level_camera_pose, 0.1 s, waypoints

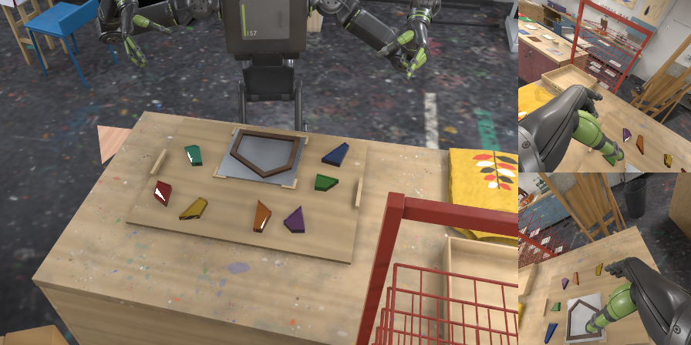R -326 702 1213, 77 57 -28, -53 34 -78, 96, tips 15 -12 123, 21 106 124, 4 106 125, -13 107 122, -28 104 102. L 326 713 1093, -75 53 -40, -48 -1 88, 72, tips 15 12 123, 16 -105 124, 6 -44 79, -10 -40 72, -22 -38 67. Base. Camera 1111, -3 71 70, 100 4 0
R419675553577557472447534422096t500500500i500500500m500500500r500500500l500500500 L581678523425553460452499588072t500500500i500500500m500500500r500500500l500500500 B500500500

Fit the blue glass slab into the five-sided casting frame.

L581678523425553460452499588071i500499500m501501496r500500498l500499493
